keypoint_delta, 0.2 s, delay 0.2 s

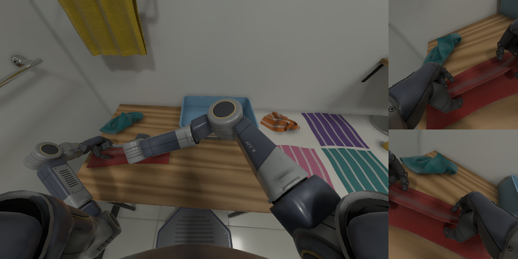R -264 569 317, -28 96 0, -4 -1 100, 28, tips 15 17 124, 15 76 126, 7 44 74, -10 40 66, -22 39 60. L -413 569 305, 27 96 3, 8 1 -100, 28, tips 16 -17 124, 15 -76 126, 6 -43 74, -10 -40 66, -21 -39 59. Base. Head 0 52. Camera 615, 0 79 61, 100 0 0

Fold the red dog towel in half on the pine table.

R500522500500501504500501495t500500500i500500500m500500500r500500500l500500500 L501522500499501499499501499t500500500i500500500r500500500l500500500 B500500500
